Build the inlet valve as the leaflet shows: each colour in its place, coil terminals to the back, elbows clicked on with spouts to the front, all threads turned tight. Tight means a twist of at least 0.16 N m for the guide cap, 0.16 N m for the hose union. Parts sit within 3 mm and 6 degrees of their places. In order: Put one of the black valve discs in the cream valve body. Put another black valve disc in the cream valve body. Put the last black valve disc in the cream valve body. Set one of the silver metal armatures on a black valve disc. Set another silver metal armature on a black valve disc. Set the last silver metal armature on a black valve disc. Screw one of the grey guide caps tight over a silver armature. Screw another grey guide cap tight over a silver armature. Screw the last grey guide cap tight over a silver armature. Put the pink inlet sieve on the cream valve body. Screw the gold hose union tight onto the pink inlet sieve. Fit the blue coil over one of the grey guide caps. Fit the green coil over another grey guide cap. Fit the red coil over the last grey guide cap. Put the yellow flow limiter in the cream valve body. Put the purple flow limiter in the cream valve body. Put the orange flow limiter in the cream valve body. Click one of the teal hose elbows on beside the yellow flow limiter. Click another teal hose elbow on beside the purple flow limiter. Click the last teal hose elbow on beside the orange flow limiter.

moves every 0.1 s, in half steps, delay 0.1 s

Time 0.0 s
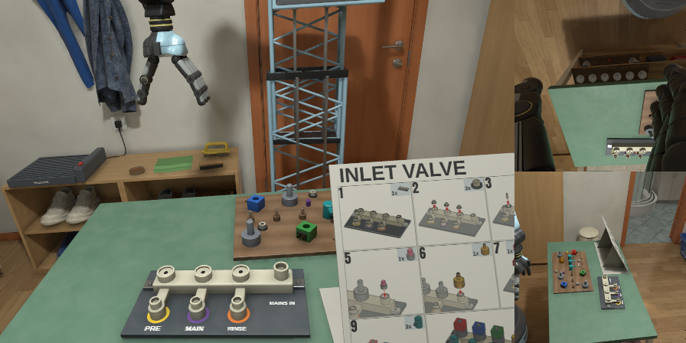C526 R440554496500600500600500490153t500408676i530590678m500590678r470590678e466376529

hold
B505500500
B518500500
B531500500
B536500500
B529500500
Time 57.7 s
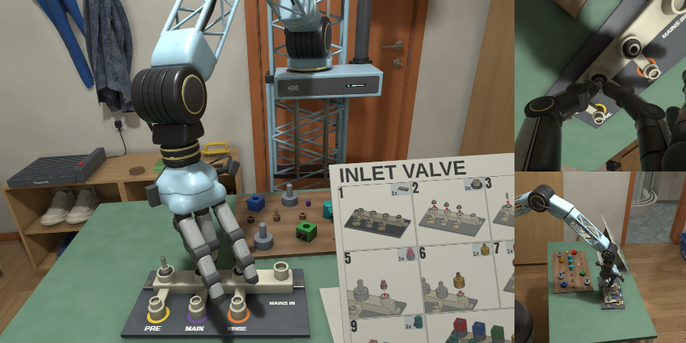C526 R473598371504600495559493420005t500484676i530610668m500512678r470610668e504464465

Rm500501500
Rt500495500i500501499m500505500r500501499
Rt500492500i500507495m500509500r500507495
Rt500494500i500511492r500511493
Rt500497500i500510493m500504500r500510493
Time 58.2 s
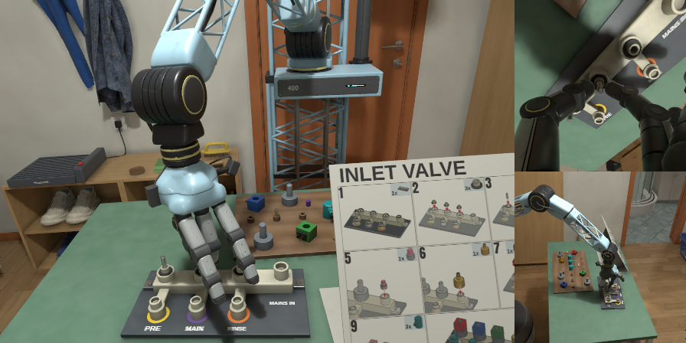C526 R473598371504600495559493420017t500478676i530614665m500518678r470614665e504464465

Rt500501500i500508494r500507494
Rt500501500r500504496
R502488503500502500500i500502498r500503497
R505464506500508500500i500501499
R517450525500530500500
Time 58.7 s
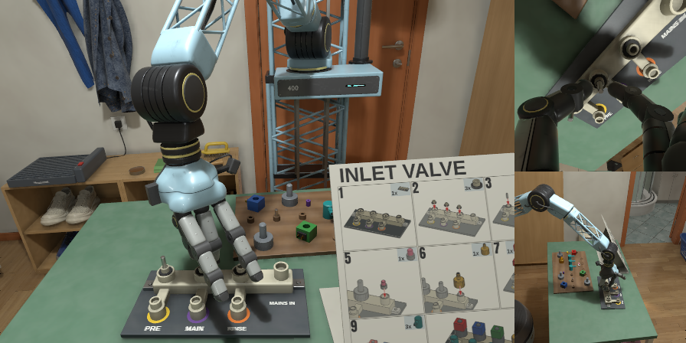C526 R473597371504600495558493419020t500478676i530624658m500521678r470624658e504463465

R536454550500560500500
R551470572502578499500
R557482583502578499500e582426530
R559496589502572499500r500501500e582434528
R564502589503566500500e575444528
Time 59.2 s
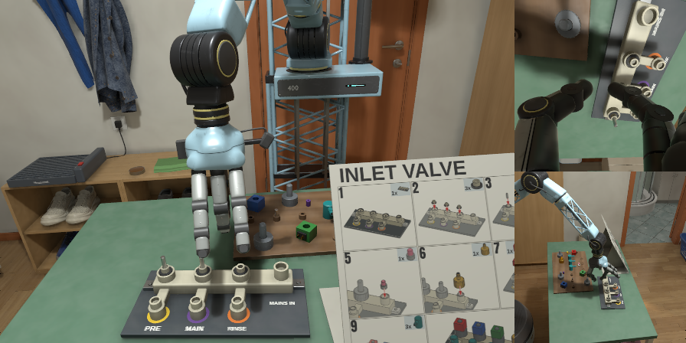C526 R484588388501600492502492400020t500478676i530625657m500521678r470624657e518445473

R563508591503564500500e572454528
R561514589503564500500
R562518586503566500500
R562522586503572500500
R554524577502576499500
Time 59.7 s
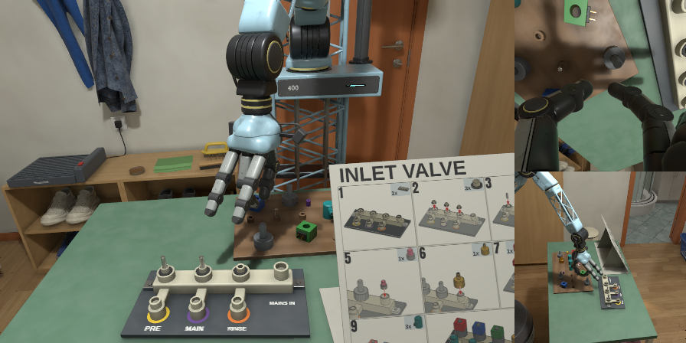C526 R500591412496600494443493418020t500478676i530625657m500521678r470625657e538433480

R544528560502574499500
R528524539503558500500
R513514517503530500500
hold
hold
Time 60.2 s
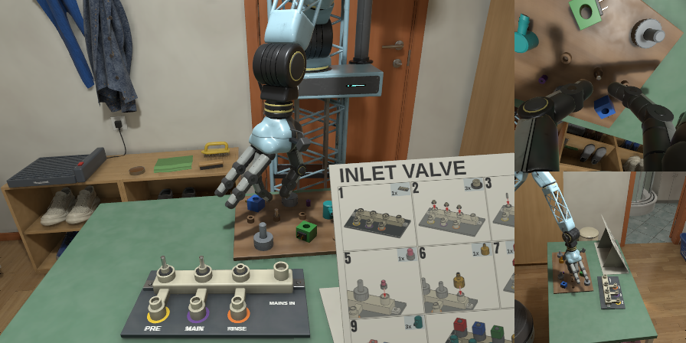C526 R509596424494600497410493456020t500478676i530625657m500521678r470625657e552432480

hold
R500516500
R497534500
R497544500
R499540498
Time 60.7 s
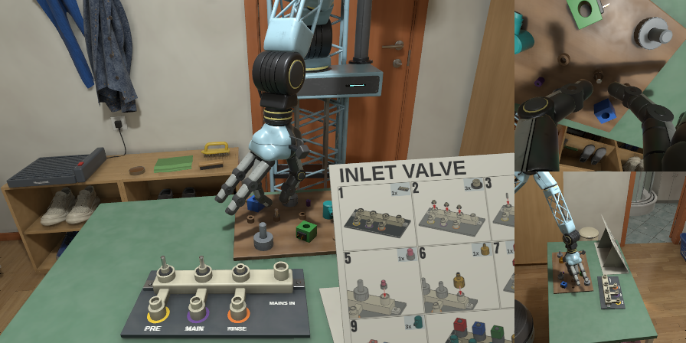C526 R508601424494600497411493455020t500478676i530625657m500521678r470625657e551434478

R500532500
R500522500
R500512500
hold
hold
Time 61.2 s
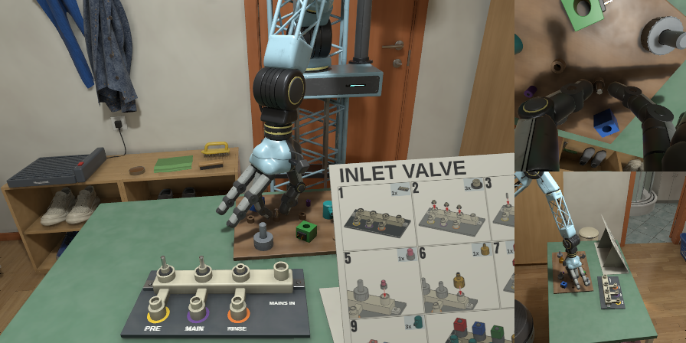C526 R508607424494600497411493455020t500478676i530625657m500521678r470625657e549439474

hold
Rt500504500m500497500
R501500502t500506500m500495500
Rm500495500
Rt500506500m500495500
Rt500506500m500495500
Rt500505500m500495500
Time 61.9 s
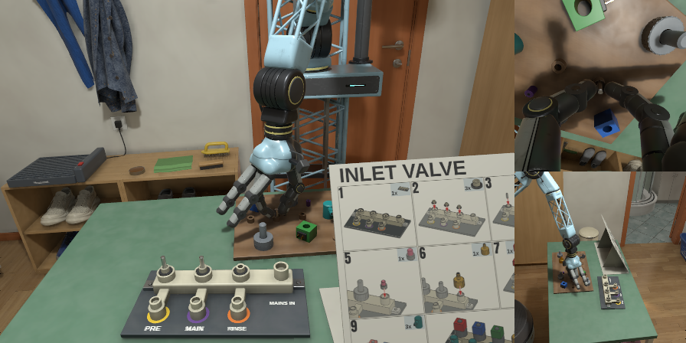C526 R508607424494600497411493455009t500483676i530625657m500516678r470625657e549439474

Rt500501499m500499499
Rt500503498i500497503m500495497r500498502
R500488500i500494505r500495504
R500468500t500504499i500494505r500494505
R496448488i500495504m500495499r500495504
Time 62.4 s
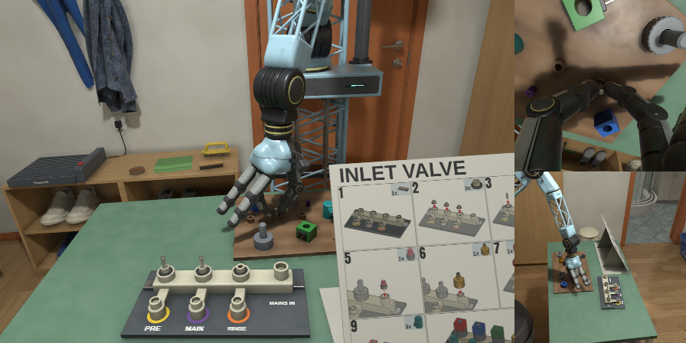C526 R508607424494600497411493455005t500486676i530622659m500513678r470623659e549438474

R487438467i500495504r500493505
R477444442i500494504
R470460419r500494504
R466476405
R466486400i500498502r500497502e494546456
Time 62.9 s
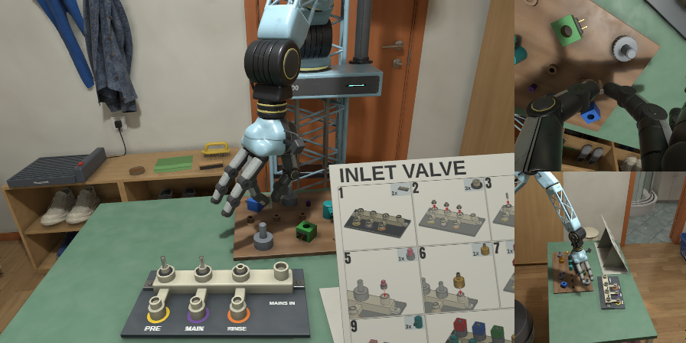C526 R504593412494600497411493455004t500486676i530613666m500514678r470614666e551436477

R466488400e491550456
R466492400e486554455
R464498401i500499500e479558453
R464502404i500501499e474562454
R469508415e474562460
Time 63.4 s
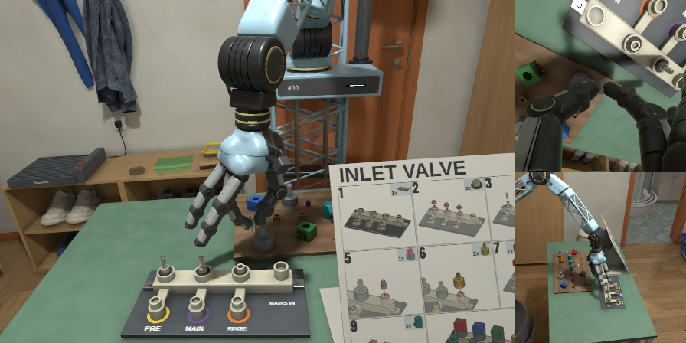C526 R495590385494600498411494455004t500486676i530611668m500514678r470611667e548450464

R476514433i500499500e477554467
R485514458e486536478
R494508482
hold
hold
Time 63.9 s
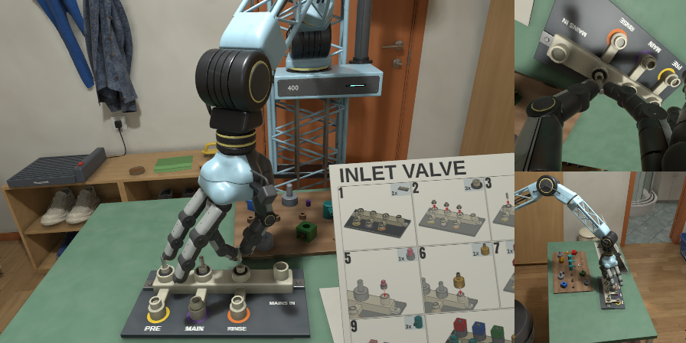C526 R489593370494600498411494455004t500486676i530610668m500514678r470611667e543462456

hold
R501506502
R500514503
R498520501
R500520500
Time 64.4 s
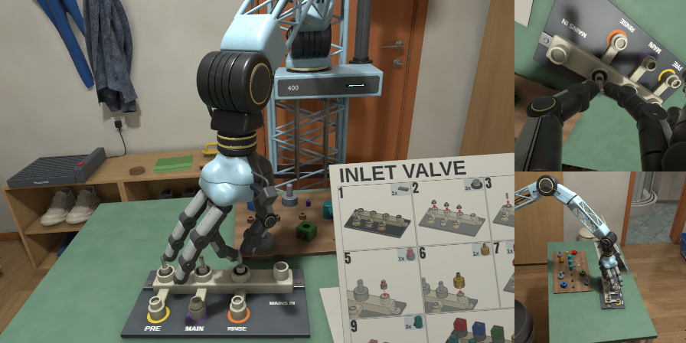C526 R490594370494600497411493455004t500486676i530610668m500514678r470611667e543463456

R500516500
R500512500
hold
hold
hold
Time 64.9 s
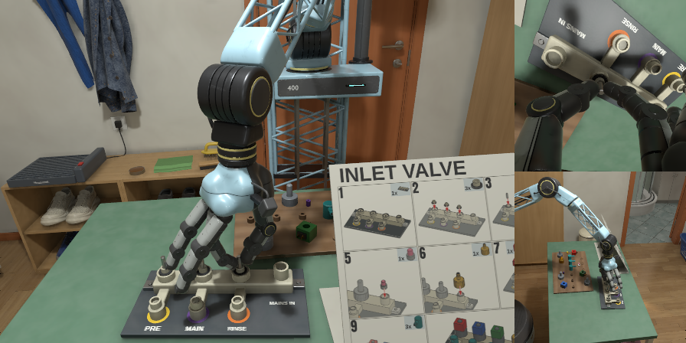C526 R489598370494600497411493455004t500486676i530610668m500514678r470611667e543465455

Rt500502499m500496499
R500498500t500501500m500499500
Rt500499500m500501500
hold
Rt500499500
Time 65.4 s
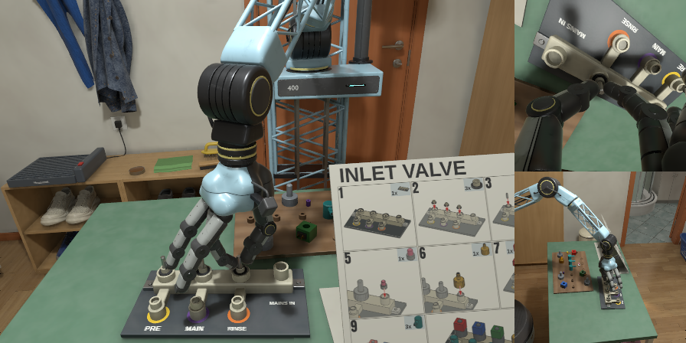C526 R489598370494600497411493455006t500486676i530610668m500515679r470611667e543464455

R501496502t500499500m500501500
R501480504500492500500t500496500m500503500
R502462509500480500500t500492500i500505497m500506500r500504497
R503462518500454500500t500490500i500510494m500509500r500509494
R508470527500428500500i500510493m500506500r500511492
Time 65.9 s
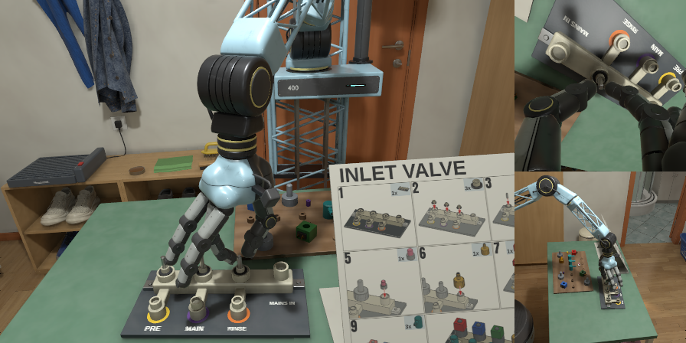C526 R490594371494600497414493449013t500482676i530611667m500518679r470611667e542461457

R511478537500416500500i500508493r500508493
R513480543500414500500t500498499i500505495r500505496
R515486549500412500500i500504496
R517490555502412499500i500503498r500502498
R517494558502410499500
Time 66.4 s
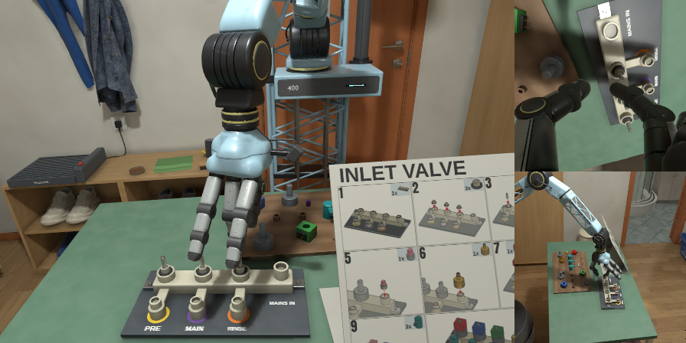C526 R493588381498600493473493404026t500474676i530623658m500523679r470624657e533446468

R519498557502410499500r500501498
R518502552500410500500r500503497
R515506549502408499500r500503497e453482531
R512512541502408499500r500503497e453492524
R508518529502414499500e453502514
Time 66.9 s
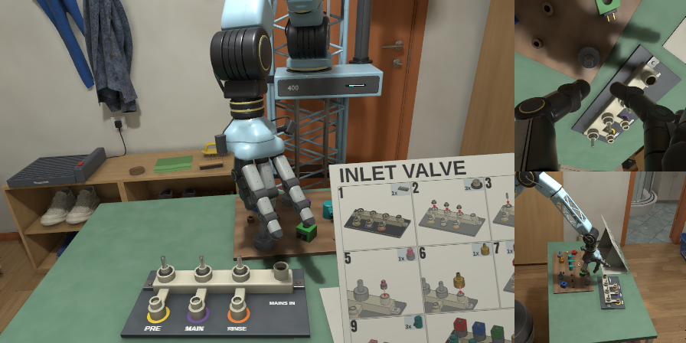C526 R498588395503600494556493417026t500474676i530625657m500523679r470620661e520438479

R505514516502434499500r500503497e461506508
R502508509500466497500r500506495e480504503
Re494502502
Rr500507493
Rr500503497
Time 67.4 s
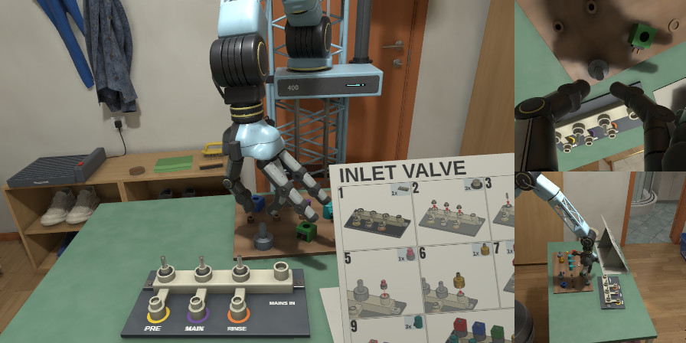C526 R499591400507600497588492453026t500474676i530625657m500523679r470622660e512438481

R502506499r500502498
R504522499r500504496
R506538501
R503544500r500504496
R500538500
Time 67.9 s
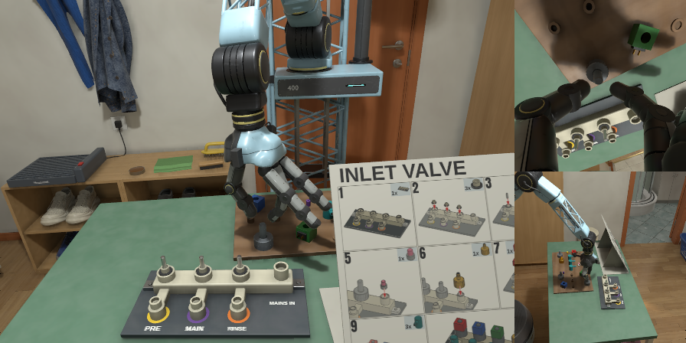C526 R500595400507600497588492453026t500474676i530625657m500523679r470622659e512441479

R500530500
R500518500
hold
R500502500
hold
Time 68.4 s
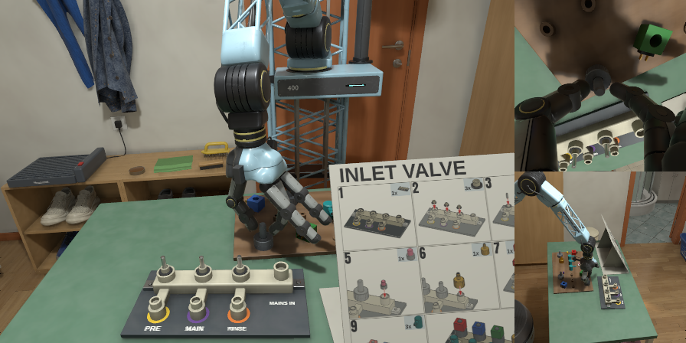C526 R500602400507600497588492453026t500474676i530625657m500523679r470622659e511445476

hold
Rt500502500m500496499r500503498
R500498503t500504500m500494499
hold
R498500501t500504500m500495500
Rt500504500m500496500
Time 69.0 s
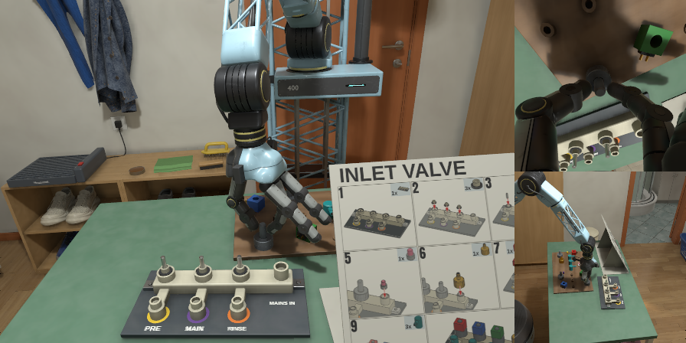C526 R500602400507600497588492452019t500477676i530625657m500519678r470624657e511444476

Rt500504500m500496500
Rt500504500m500495500
Rt500501500m500497499
Rt500507497i500497502m500488495r500495504
Rt500512495i500493506m500480491r500493506
R496492498500494500500t500514494i500493506m500478490r500493506
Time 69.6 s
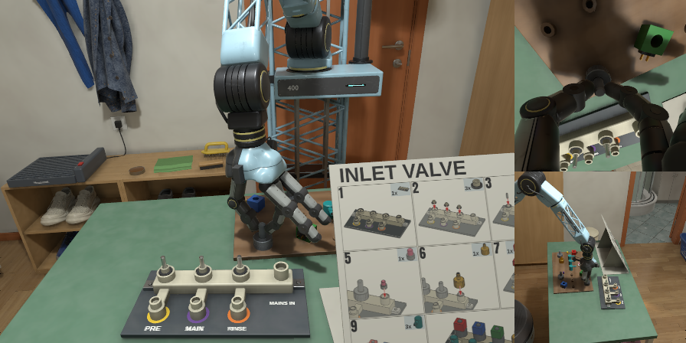C526 R500602400507600497588492452011t500480676i530624658m500515678r470624658e511444476

R487476493498480501500t500515494i500492506m500478490r500492506
R470462480498462501500i500492506r500492506
R443456466500444500500i500492506r500492506
R423456453500434500500i500492505r500492505
R414460448500434500500i500492505r500492505
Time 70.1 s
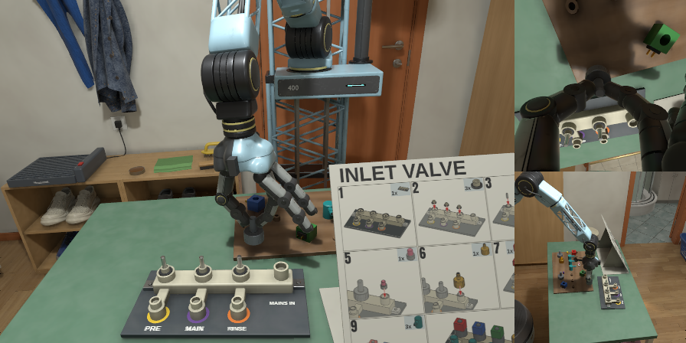C526 R494595396507600498597493478009t500482675i530612667m500514677r470612667e505445478

R413460446500438500500i500493504r500492505
R412464445500440500500i500493504r500492505
R412468445500438500500i500494503r500493504
R412472445498434501500
R420480448498432501500i500496502
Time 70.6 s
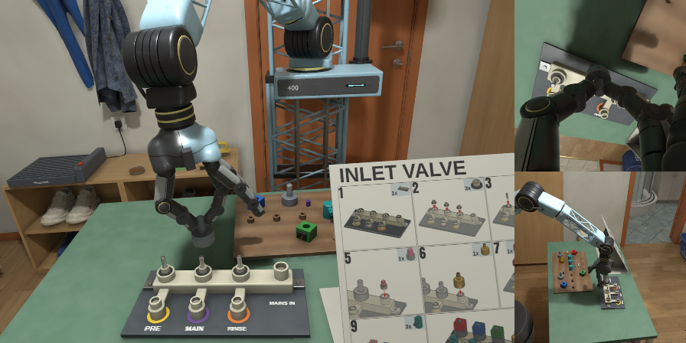C526 R470585381507600503592492537009t500482675i530601674m500514677r470600674e489458477

R434492457498430501500i500496502r500498500
R455502472498442501500
R482504486498470501500r500498501
hold
hold
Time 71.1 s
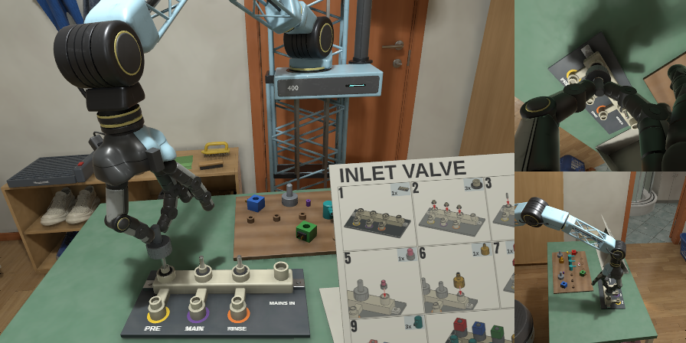C526 R455583372505600506561492579009t500482675i530596676m500514677r470596675e481473472

hold
R500508500
R503516500
R503526500
R503532500
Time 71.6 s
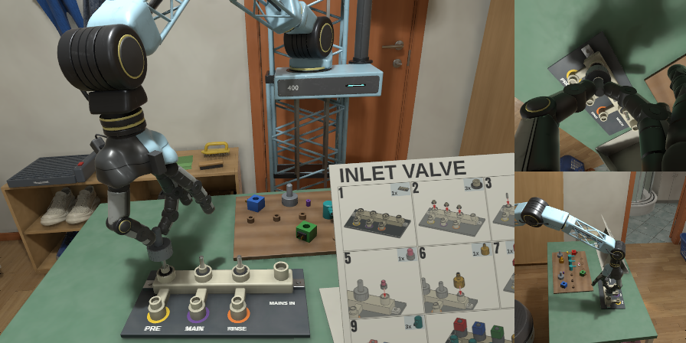C526 R455584372505600506561493579009t500482675i530596676m500514677r470596676e482473472

R500536500
R500536500
R500528500
R501520502
R500512500
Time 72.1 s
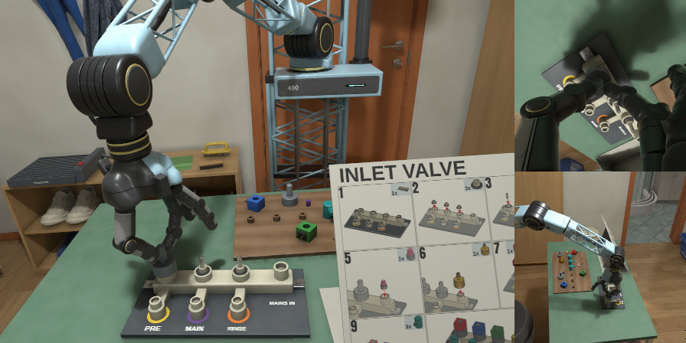C526 R456593372505600506561492579009t500482675i530596676m500514677r470596676e481477470

hold
hold
hold
R500502500500530500500
R501502502500560500500
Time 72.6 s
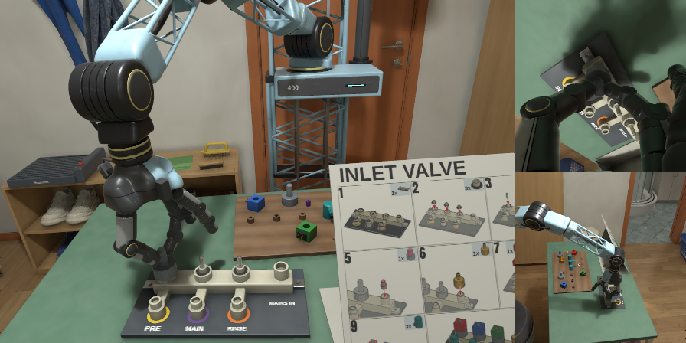C526 R456594372505600506563493577009t500482675i530596676m500514677r470596676e481478470

R501502502500580500500
R500502500500588500500
R500502500502592499500
R500502500502592499500
R501502502500592500500
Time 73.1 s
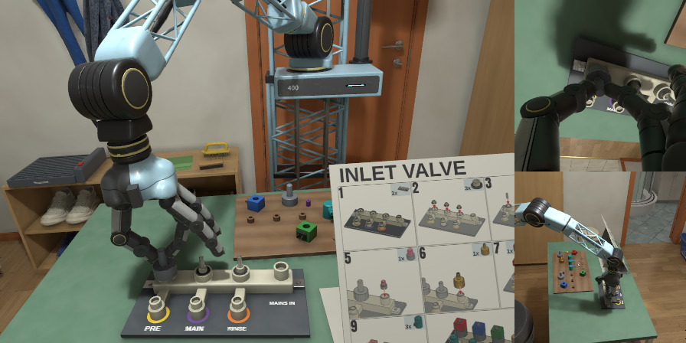C526 R456594372508600501599492510009t500482675i530596676m500514677r470596676e484474470

R501502502500592500500
R500502500500590500500
R500502500502590499500
R501502502502592499500
R501502502500592500500
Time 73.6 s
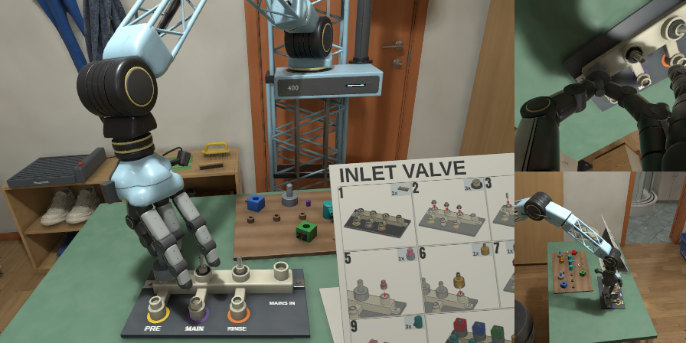C526 R456594372506600495572492431009t500482675i530596676m500514677r470596676e491469468

R500502500501590502500
R502502499503590500500
R502502499500592500500
R501502502500592500500e551496478
R501502502500590500500
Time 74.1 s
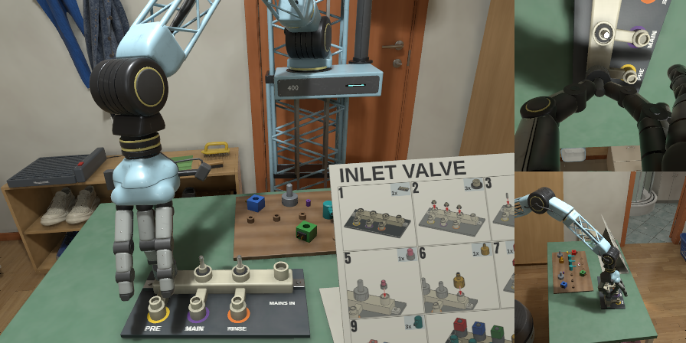C526 R456594372500600493494493400009t500482675i530596676m500514677r470596676e502466465

R500502500502588499500
R500502500502588499500
R500502500501586502500
R503502500501586502500
R503502500503588500500
